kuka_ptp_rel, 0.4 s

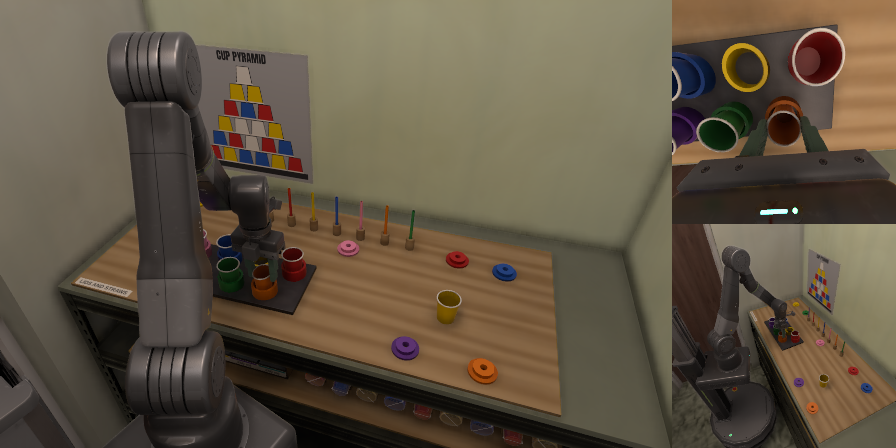R joints -36 34 108 0 37 19, 409 173 79, 0 0 -100, 29 -96 0, 46. Torso joints 475. Base. Camera -145 -439 826, 65 47 -60, 58 -82 -1

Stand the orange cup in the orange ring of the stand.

GRIP(72.2)
